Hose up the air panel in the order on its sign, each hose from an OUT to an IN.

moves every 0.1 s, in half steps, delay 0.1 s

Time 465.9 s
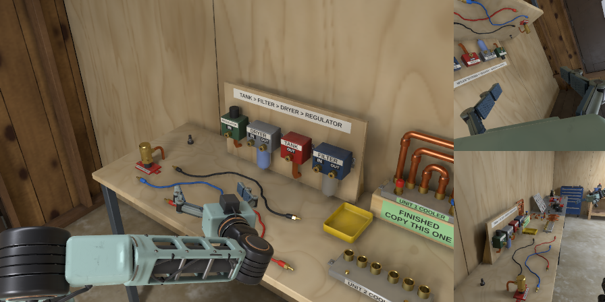C531 R484652453470513594406482472138e432607353

hold
B504502500
B514506500
B527512500
B539518500
B548523500
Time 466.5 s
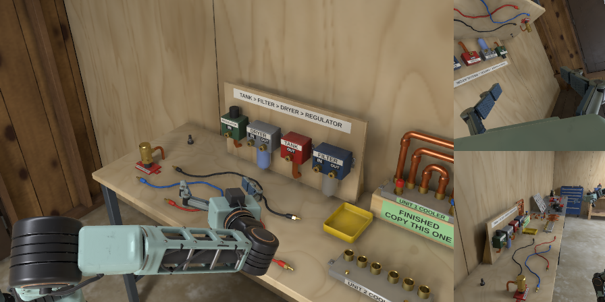C531 R488652460470513595405482473138e435607359

B553525500
B554525500
B551524500
B545521500
B535517500
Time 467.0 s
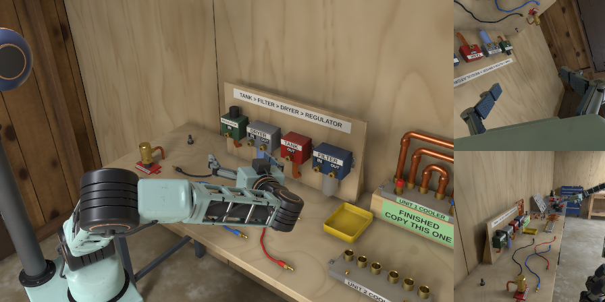C531 R503652488470513594406482472138e449607386

B522511500
B509505500
hold
hold
hold
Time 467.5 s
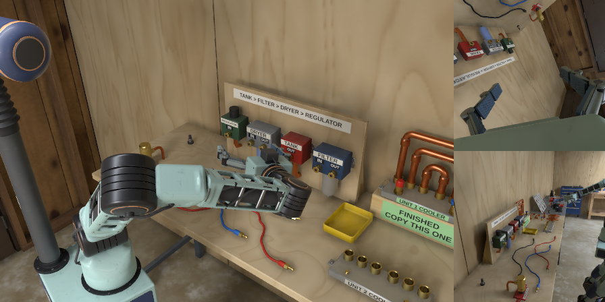C531 R507652495470513594406482472138e455607396

hold
hold
hold
R504512509493496500460
R508524521483492500460
R514538537474488499460
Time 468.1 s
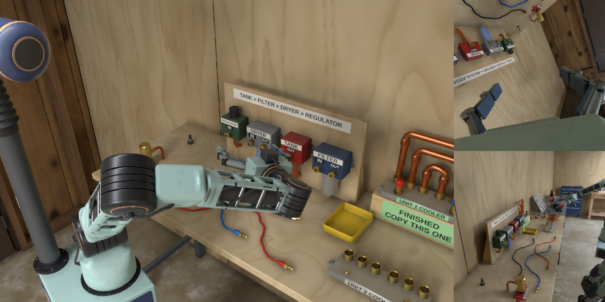C531 R507653496469515594406481472137e456607397

R516550545466484497460
R521564556455480493460
R526572563447476489460
R527576564445474483460
R526576563446472477470
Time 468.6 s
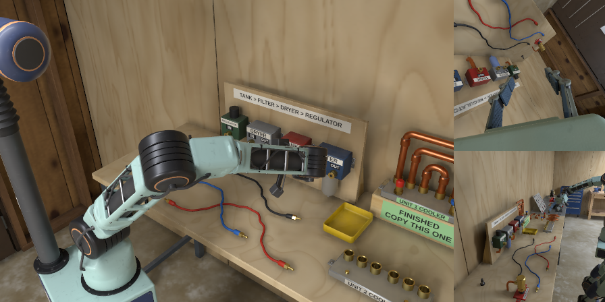C531 R512668509455547576411473464072e471607416

R525572558448472473500
R525570556453472470500
R528570552457470464500e530524609
R528572549457468462500
R528572546462468461500
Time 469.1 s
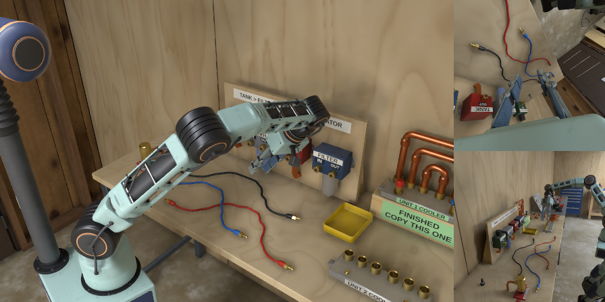C531 R520688525457585531416475451042e484613447

R528568542467466457500
R530570538470464455500
R529570536472462454500
R529570530476462453500
R529568526480460452500e475500550
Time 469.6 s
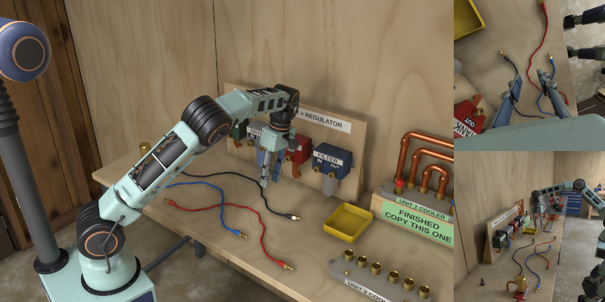C531 R528707536490599492428487432042e483618474

R531570519483458453500
R531572515487460455500
R527566510492472469500
R522560504495484484500
R520554498
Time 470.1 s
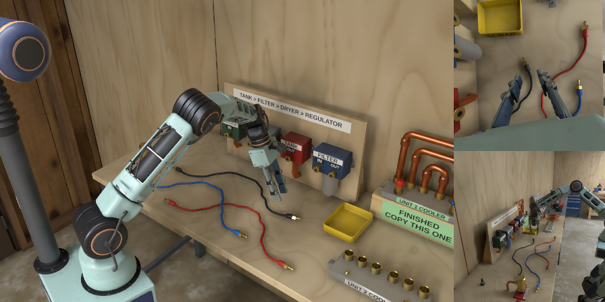C531 R536725542533593481452499412042e477619486

R514540495500498497500
R509524496
R503516498
R503508498
R502504499
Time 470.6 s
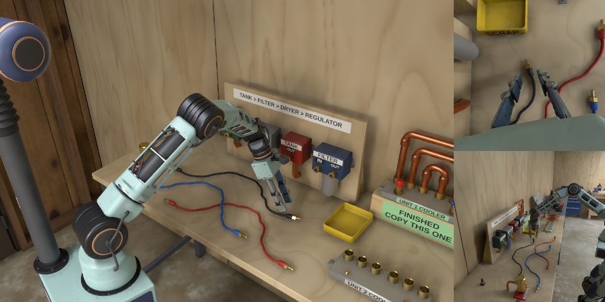C531 R540735542537591481455500411042e479624489

hold
hold
hold
R502508496500498500489
R507518493500496500500e509508496
R513534491499494498500e513516498
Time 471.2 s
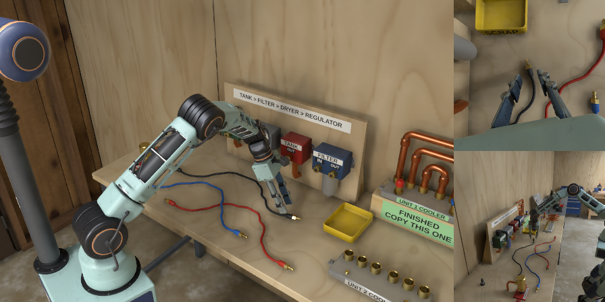C531 R540737541537591482456500410042e479624489

R516542491498492497500e512520503
R513534493
R509522496500498497500
R505512496
R502508499
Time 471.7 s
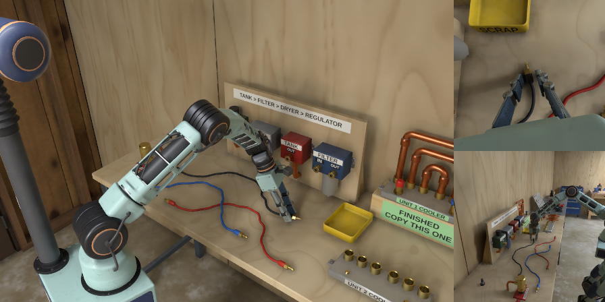C531 R543745539540590483460500409031e482628490

R502506499
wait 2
R502506499500500500490
R502506499500500500490
R502506499500500500490
R500506500500500500479
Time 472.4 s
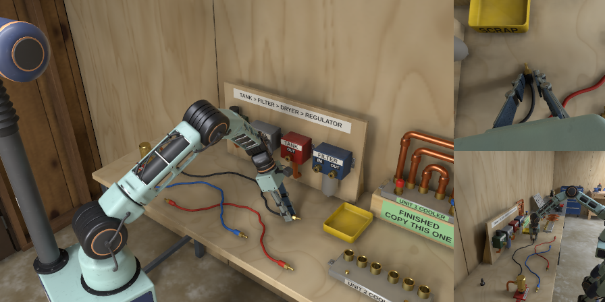C531 R544745539540590483460500409021e482629490

hold
hold
hold
hold
R500498500
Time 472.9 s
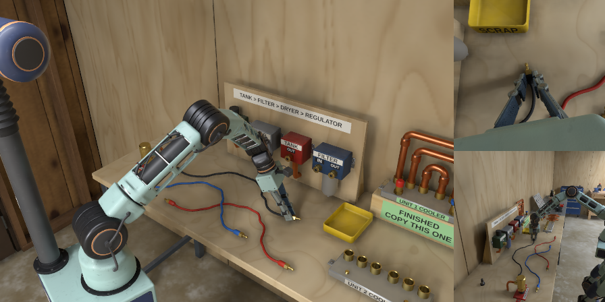C531 R544745539540590482459500409017e482629490

R500486500
R500468500500496500500
R498454497500486500500
R496442495501472502500
R496432491500458503500
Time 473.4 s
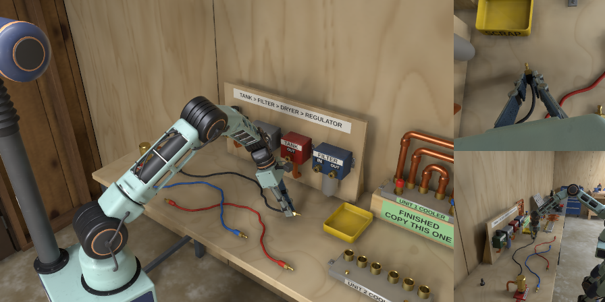C531 R543739539541590485464500407016e480624488

R493430487498448501500e486440429
R494432485500444500500
R495430484501444502500
R496430481500444503500
R504434482498442501500
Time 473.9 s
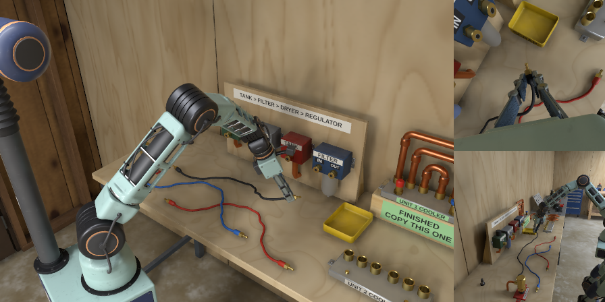C531 R542720536543590505510500401016e475608469

R520444490500444500500
R536462509501444502500e538522433
R548486529500442503500e565554450
R549504541500448500500e569566472
R538510539502458499500
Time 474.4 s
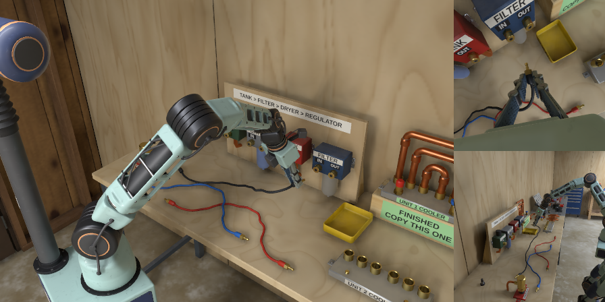C531 R548708536533591525560501420016e481610451

R524508530500472497500
R517506520
R512504516
R507502510500500500500
hold
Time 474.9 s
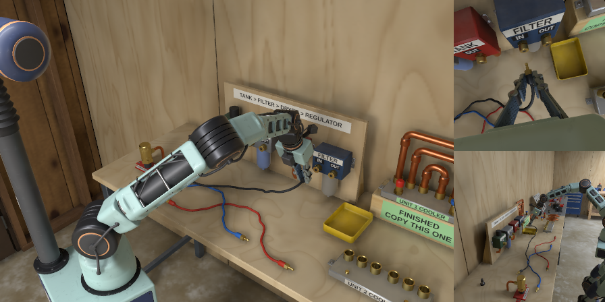C531 R556710543528591532576500434016e490620451

hold
R500500500
hold
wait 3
R505498504500498500500
R511496509500496500500
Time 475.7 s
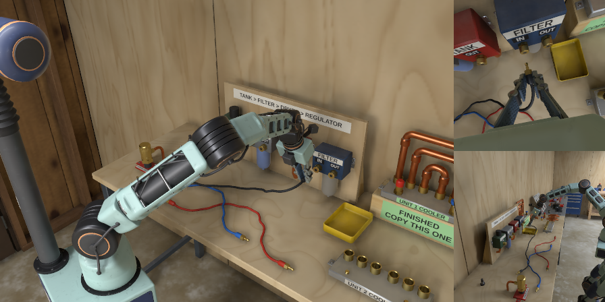C531 R556710544527591532576500435016e491621451

R515496511
R515494511502498499500
R511496512
R508498511
R510502510
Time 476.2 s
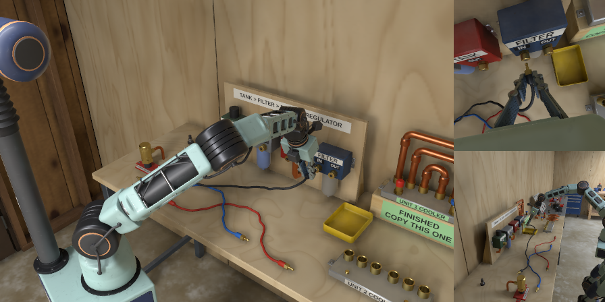C531 R560709547527590533577500436016e492623453

R509502509
R506502508
R506500508
R506500508
R507500510
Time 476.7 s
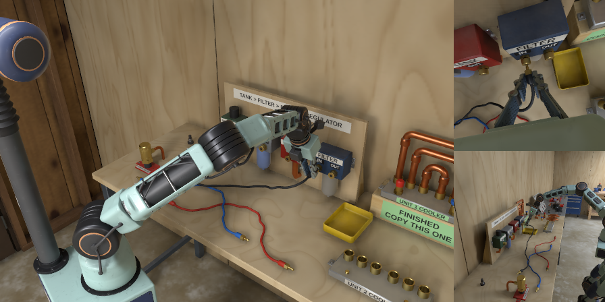C531 R562709549527591533577500436016e493625456

hold
hold
R509500513
R513498518
R515498521
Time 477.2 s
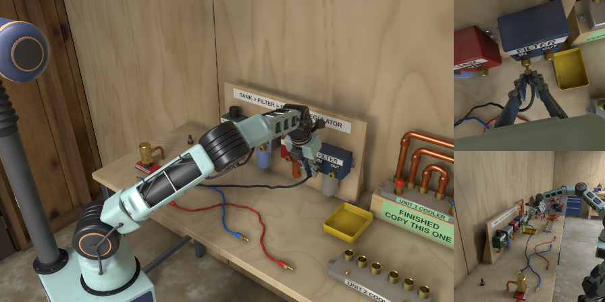C531 R563709550527591532577500436016e494627457

R514498519
R516498523
R519498526
R520498528
R520498528
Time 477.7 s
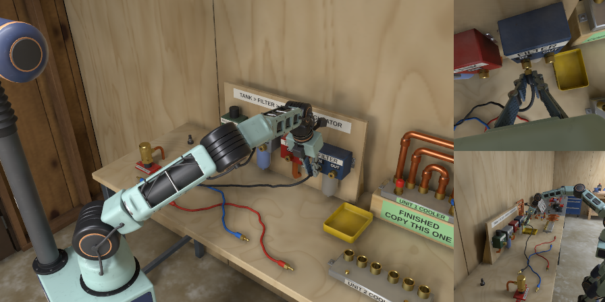C531 R563709550525592530577500436016e495629461

R520498528
hold
R515498521506498495500
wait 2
R509498513
R502498506
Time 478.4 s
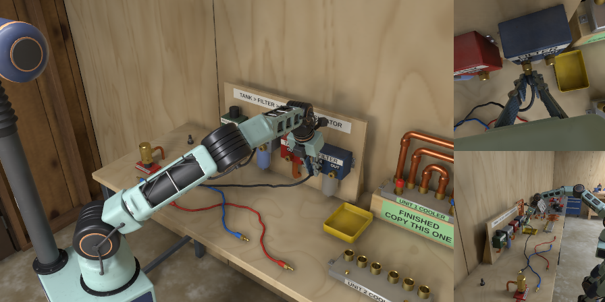C531 R564709551525592531577500436016e495630462

R497500500
R495500496
R494498495
R493498493e502500489
hold
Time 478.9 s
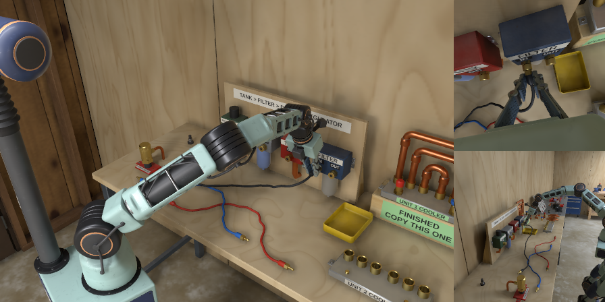C531 R564709551527590533577500436016e494627459

hold
hold
R499498498500500500500
hold
hold
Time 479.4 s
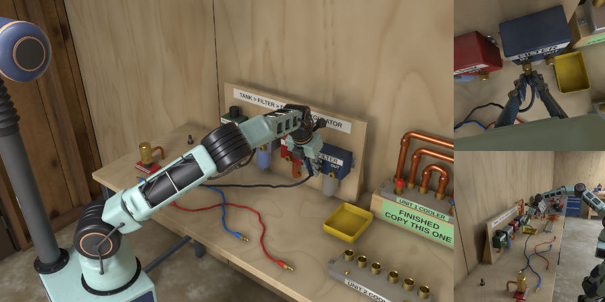C531 R564709551528590533577500436016e494628458

hold
R500498500
hold
hold
hold
R500500500500500500525
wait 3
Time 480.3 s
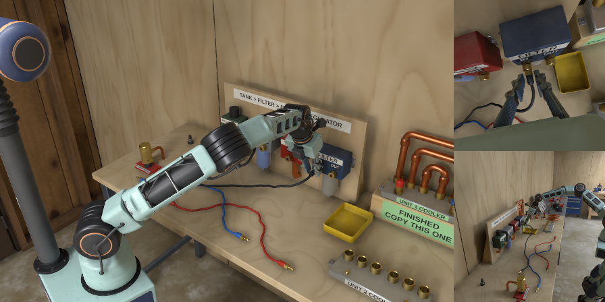C531 R564709551528590533577500436033e494628459

hold
hold
R498496497
R490484490498498501500
R477472485
R456462487500496500500
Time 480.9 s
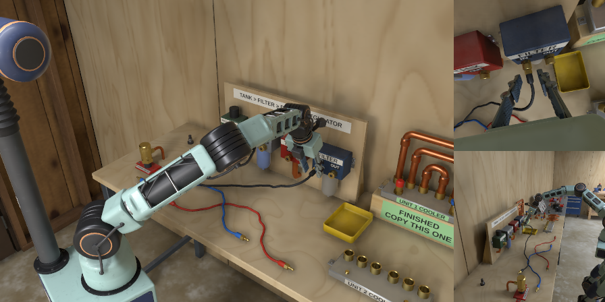C531 R563708550527590533577500436042e494627458

R438460496500490500500
R414470511498482501500
R396486526500474503500e478472484
R387498538498470501500e486482491
R389504541498470501500
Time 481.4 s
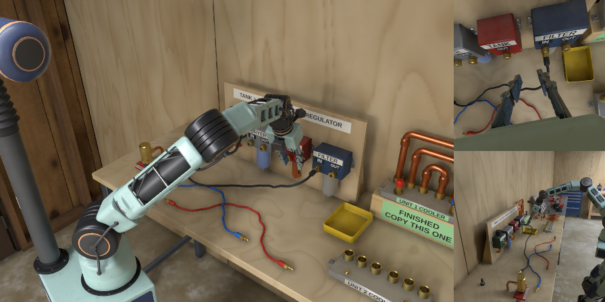C531 R544700552522590536585500447042e487616452

R391510547500470503500
R396514548500470503500
R394516552498468501500
R394520552498470501500e502508530
R397522552500470503500e506514535
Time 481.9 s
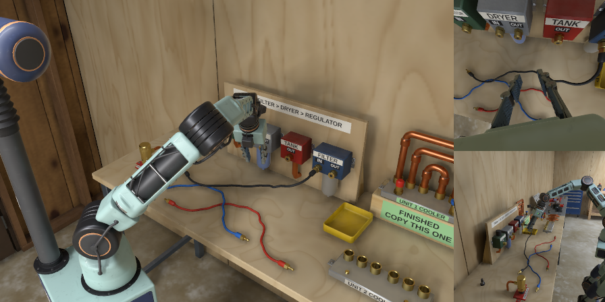C531 R514702565511591540596500473042e484613456

R400526553501470502500e505516541
R397528555500470500500e505520548
R398530557500470500500
R404534555498470501500
R405538554498470501500
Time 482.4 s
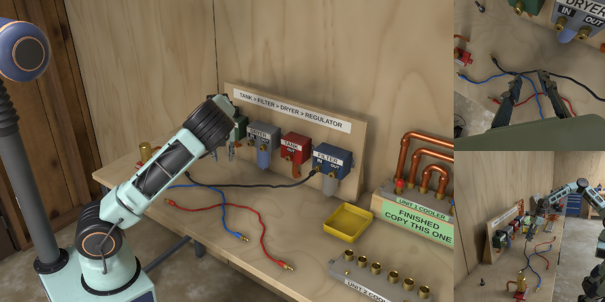C531 R486709580500591541600500501042e485618468

R407542555501472502500
R409546556501472502500e499546567
R415554554500470500500e499554570
R423562551500472500500e495558568
R444558538502478499500
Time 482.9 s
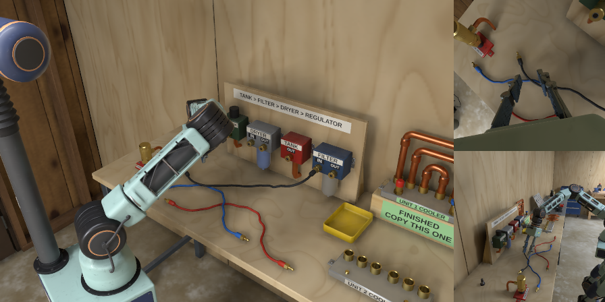C531 R461722595487592538596501529042e484629487

R464550526503484500500
R483536515
R493526507500498500500
R497512502
R498506501
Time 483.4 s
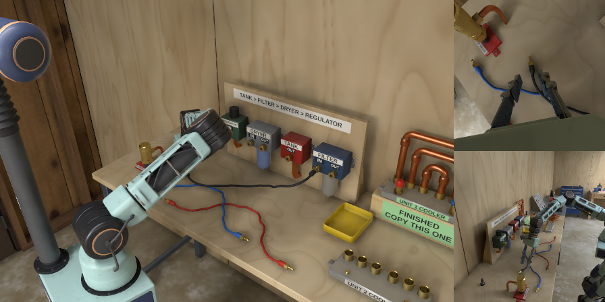C531 R452734602483592537591501541042e483639497

hold
hold
hold
R502506506500502500489
R502516516500504500500
R500530524500508500500
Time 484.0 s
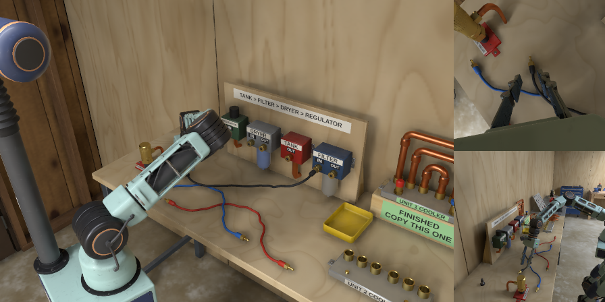C531 R452736602483592537592501540041e483639498

R497538527499510498500
R497534520
R497522512
R501514504
R500506503
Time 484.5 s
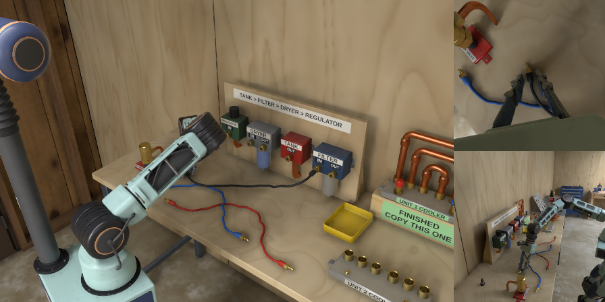C531 R451744608486592536594500535031e479644504

R498502501
hold
hold
R500502500500500500490
R500502500500500500490
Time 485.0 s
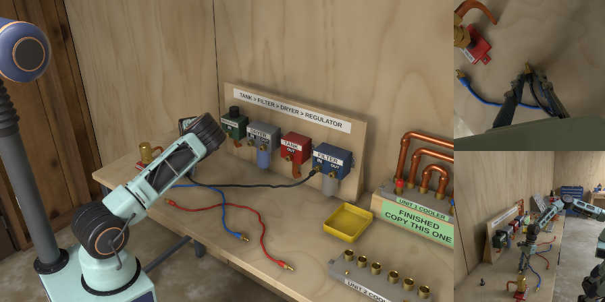C531 R451745608486592537594500535031e479645505

R501502502500500500471
R501500502
hold
R500500500
hold
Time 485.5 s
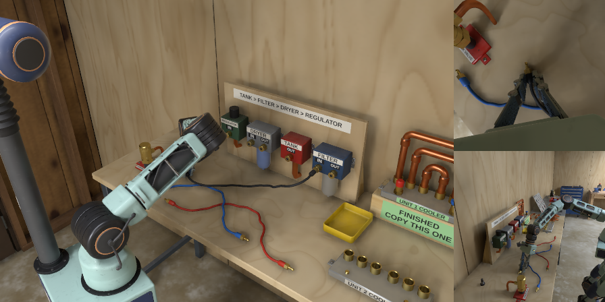C531 R451745608486592537594500535017e479645505

hold
R500494500
R500482500
R502464499500502500500e503484488
R504448495500506500500e501472484
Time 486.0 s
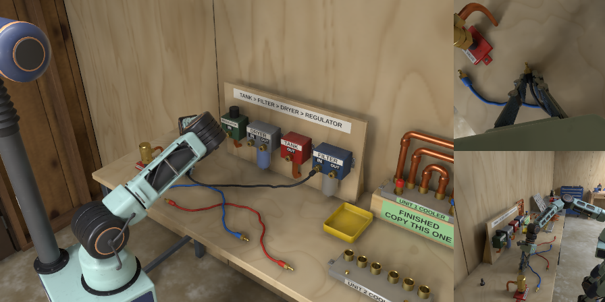C531 R451742608486592537594500535016e479644504

R515432484501516502500e499450471
R531416471501524502500e499430454
R547418456501530502500e501424440
R562430445500532500500e502430432
R571446438500530500500
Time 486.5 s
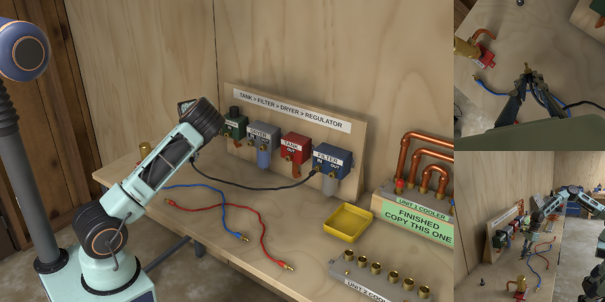C531 R459722601493591541599500516016e479629494

R578456434500530500500
R581464431500532500500
R584472432502532499500
R588478434502532499500e494464437
R591482434500532500500e496472444
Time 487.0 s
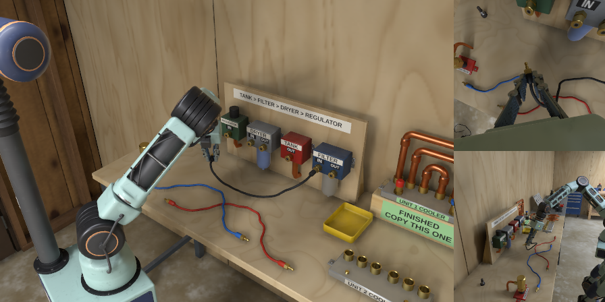C531 R481712582506590543599500486016e478613474

R592484436500532500500e494476450
R593488440502532499500e491480457
R593492445502530499500e493486466
R598496448502530499500e498492474
R604498457500532497500e504498485
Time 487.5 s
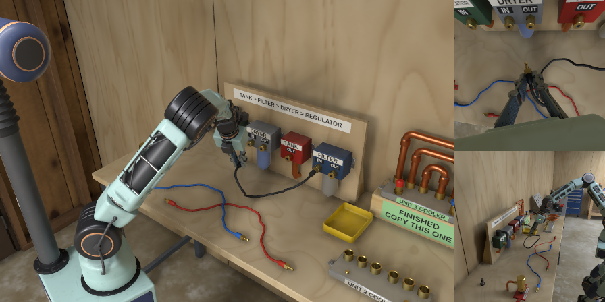C531 R506708565518590540591501458016e477607461

R608502469500532497500e510508500
R595506485500528497500e514516512
R574510503500524497500
R552508514500516497500
R530506518
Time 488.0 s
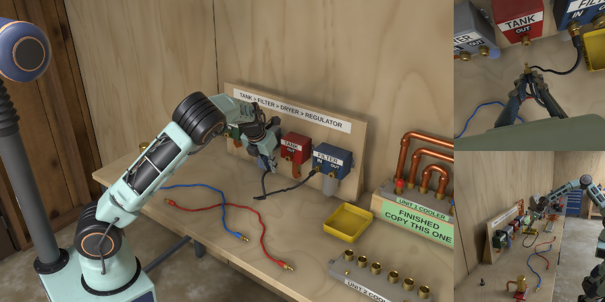C531 R531710560528589535577501436016e480611461

R517504513
R507502507500500497500
R502500503
R500500503
hold
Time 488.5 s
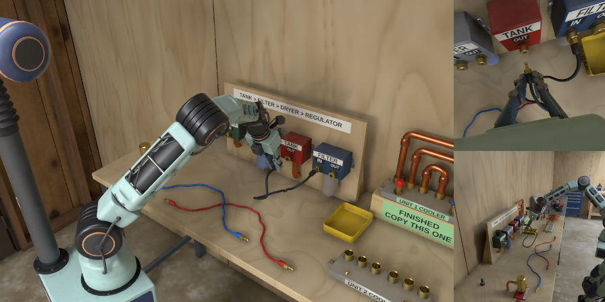C531 R534710563530589534576500435016e482613464

hold
hold
R507498503
R512496506
R514496509500502500500
R513496511
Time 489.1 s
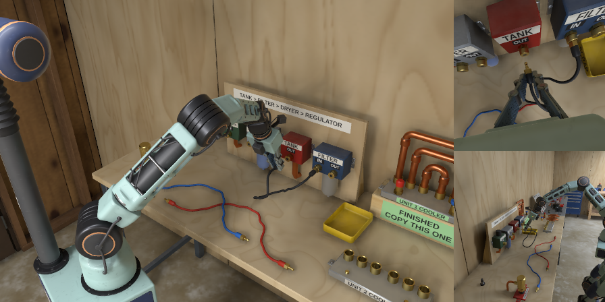C531 R536710564530589534576500435016e482614465

R513496511
R511500512500500500500
R510502510
R507504510
R506502508
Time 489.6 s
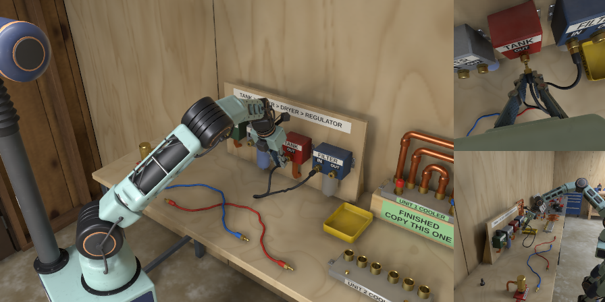C531 R538710567529589534575500434016e484617467

R507502507
R509502509
R507502510
hold
hold
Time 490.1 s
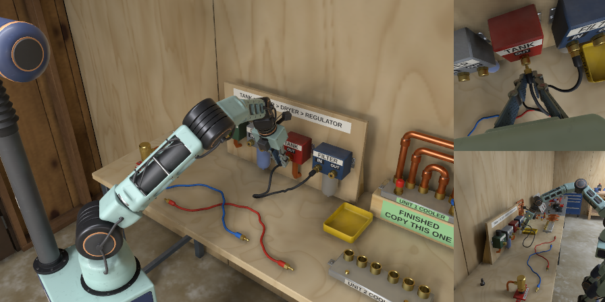C531 R540710568529590534575500434016e485618469

R511500512
R516500518
R517500520
R516498518
R519498523
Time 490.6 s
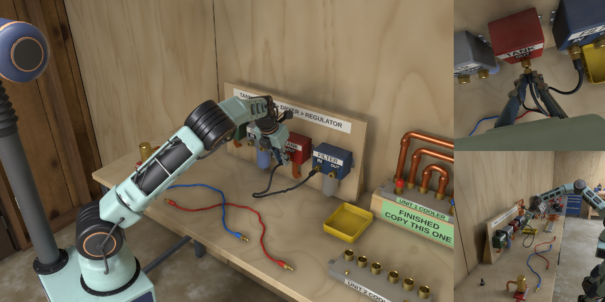C531 R541709569528590533575500434016e486620471

R520498525
R522500526
R523498528
hold
hold
